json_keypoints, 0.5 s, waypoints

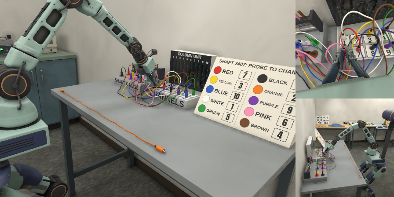R 724 13 81, 64 8 -76, 14 -99 1, 13. Base. Camera -111 -848 402, 63 70 -33, 75 -66 3
{"arm": {"points": [646.6, 3.4, 172.1, 721.3, 29.6, 80.5, 725.9, -2.6, 80.9]}, "base": [0.0, 0.0, 0.000]}

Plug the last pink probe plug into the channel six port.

{"arm": {"points": [648.4, 2.6, 197.5, 722.0, 22.7, 104.3, 724.8, 2.9, 104.4]}, "base": [-0.2, 0.0, 0.000]}
